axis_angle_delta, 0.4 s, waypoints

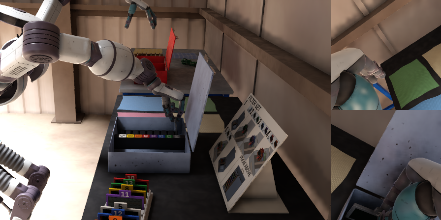R 854 -248 964, 11 2 -99, 98 -14 11, 0, tips 22 48 153, 25 69 155, 9 55 79. L 686 307 1281, 0 0 -100, -100 0 0, 119, tips 21 13 152, 30 -130 154, 6 -130 154. Base. Camera 745 -1747 1535, 4 94 -34, 100 -3 3

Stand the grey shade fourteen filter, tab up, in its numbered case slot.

right position: 0.0 0.0 -0.3; rotation: 0.57 -0.56 -0.60 0.1; thumb: 0.4 1.8 -0.6; index: 0.3 -1.7 -0.6; middle: 0.0 0.0 0.0
left position: 0.0 0.0 0.0
base: 0.0 0.0 0.0
